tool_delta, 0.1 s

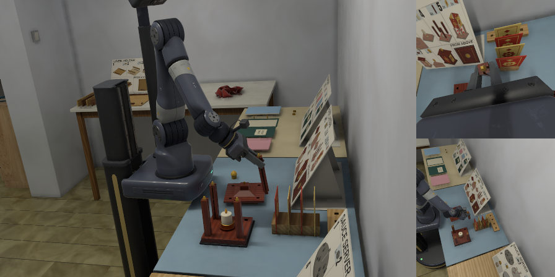R 119 564 1296, 72 69 2, -4 6 -100, 20. Base. Camera 777, -3 34 94, 100 10 0

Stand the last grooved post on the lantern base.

R457524493487493508481 B500500500
